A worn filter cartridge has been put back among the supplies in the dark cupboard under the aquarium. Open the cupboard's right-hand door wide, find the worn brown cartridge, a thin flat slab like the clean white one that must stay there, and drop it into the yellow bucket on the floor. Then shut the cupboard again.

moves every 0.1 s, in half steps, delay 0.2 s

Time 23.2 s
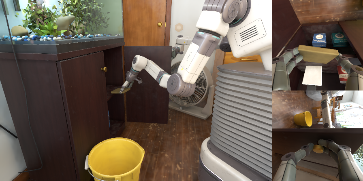C519 R559547580441530425482405476015t500482645i512510642m488518647e667517561 L481593525457586525457504410090t500556645i512446646m488451647e553557428

L522512413494510493500
L505518403494506491500
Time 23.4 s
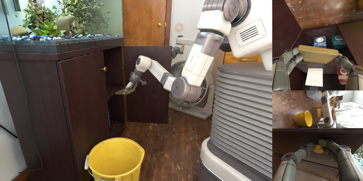C519 R559547580441530425482405476015t500482645i512510642m488518647e666517561 L485593520459587527452504412090t500556645i512446646m488451647e554557423

L493522398493502489500
L490522393493500489500
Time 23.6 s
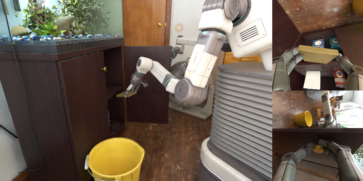C519 R559547580441530425482405476015t500482645i512510642m488518647e666517561 L487595510462589526449504414090t500556645i512446646m488451647e556557414

L487522392491500490500e512486437
L488522395492502492500e512484445
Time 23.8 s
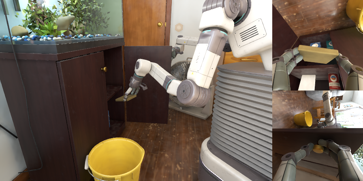C519 R559547580441530425482405476015t500482644i512510642m488518647e666517561 L486598496466591524449503414090t500556645i512446646m488451647e557555402

L488524394491502490500
L489522397494502491500
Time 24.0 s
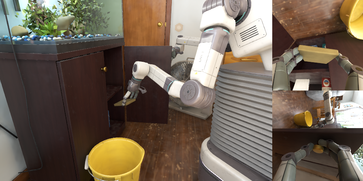C519 R559547580441530425482405476015t500482644i512510642m488518647e666517561 L485600488469592522449503414090t500556645i512446646m488451647e558554399

L488524394494500491500
L487524392493500489500
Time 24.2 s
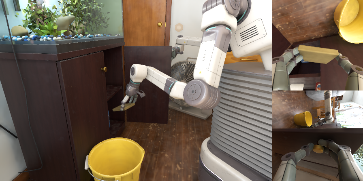C519 R559547580441530425481405476015t500482644i512510642m488518647e666516561 L483603477472594520448502415090t500556645i512446646m488451647e560552392

L488522394491500490500e507478459
L488524395492502492500e510478462
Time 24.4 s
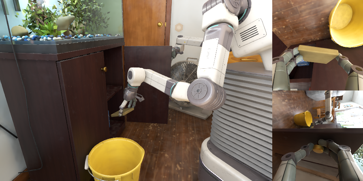C519 R559547580441530425481405476015t500482644i512510642m488518647e666516561 L482606466475595518448502415090t500556645i512446646m488451647e561549386

L489528399494502493500e511478464
L489532397496500493500e509478464
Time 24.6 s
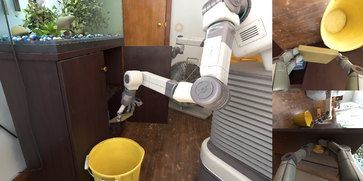C519 R559547580441530425481405476015t500482644i512510642m488518647e666516561 L481609455479597515448501415090t500556645i512446646m488451647e562547380

L489538399497500495500e513480470
L491540405
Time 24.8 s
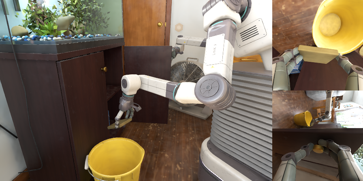C519 R559547580441530425481405476015t500482644i512510642m488518647e666516561 L479612444481597513447501415090t500556645i512446646m488451647e564544376

L492538417
L493534427
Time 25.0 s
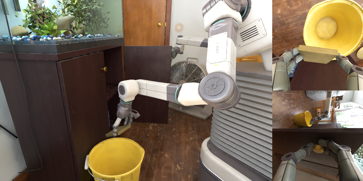C519 R559547580441530425481405476015t500482644i512510642m488518647e666517561 L478617434483598512447501415090t500556645i512446646m488451647e565542373

L495524450
L497514468
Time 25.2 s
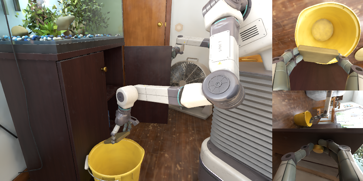C519 R559547580441530425481405476015t500482644i512510642m488518647e666516560 L477622424483598512447501415090t500556645i512446646m488451647e567539369

L500504484
hold
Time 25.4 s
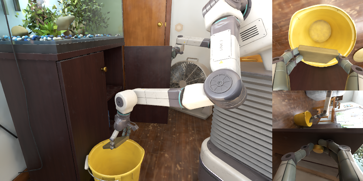C519 R559547580441530425481405476015t500482644i512510642m488518647e666516560 L476624420483598512447501415090t500556645i512446646m488451647e567539368

L502496499
hold
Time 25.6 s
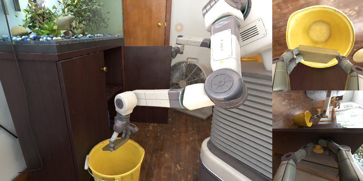C519 R559547580441530425481405476015t500482644i512510642m488518647e666516561 L476624420483598512447501415090t500556645i512446646m488451647e567538368

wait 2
L503512497
L504532493
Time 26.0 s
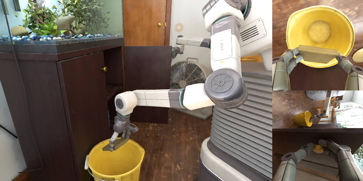C519 R559547580441530425481405476015t500482644i512510642m488518647e666516561 L476624420483598512447501415090t500556645i512446646m488451647e567538368

L505556486
L506568484t500480500i500519500m500515499e499522525
